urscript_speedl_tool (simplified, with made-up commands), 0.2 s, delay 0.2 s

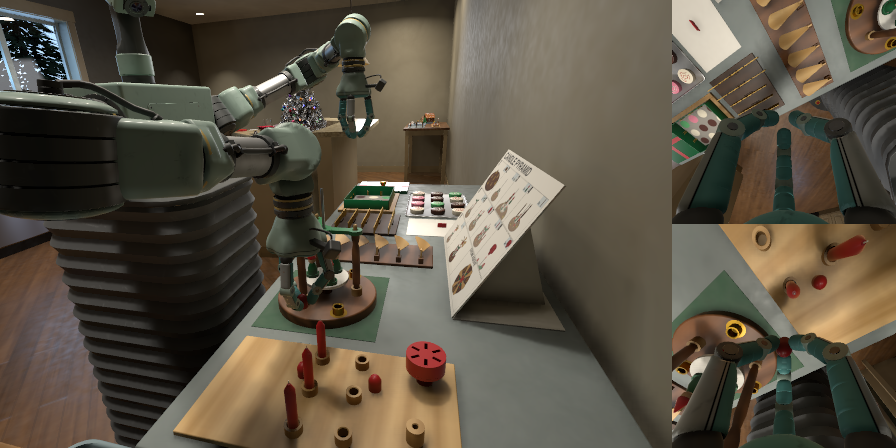R -70 307 509, 1 100 0, -98 1 -18, 13, tips 0 -14 146, 13 7 146, -13 8 146. L 48 79 973, 0 100 0, -25 0 -97, 14, tips 0 15 147, 13 -8 147, -13 -8 147. Base. Camera 401, -1 33 94, 100 4 0

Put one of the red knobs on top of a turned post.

right: speedl(in_tool([-0.140, -0.119, -0.137, -0.01, 0.00, 0.31]), a=5)
right: rq_move(255)
right: set_thumb([0.000, 0.000, 0.000])
right: set_index([0.000, 0.000, 0.000])
right: set_middle([0.000, 0.000, 0.000])
left: speedl(in_tool([0.000, 0.000, 0.000, 0.00, 0.00, 0.00]), a=5)
left: rq_move(229)
left: set_thumb([0.000, 0.000, 0.000])
left: set_index([0.000, 0.000, 0.000])
left: set_middle([0.000, 0.000, 0.000])
set_base([0.000, 0.000, 0.00])
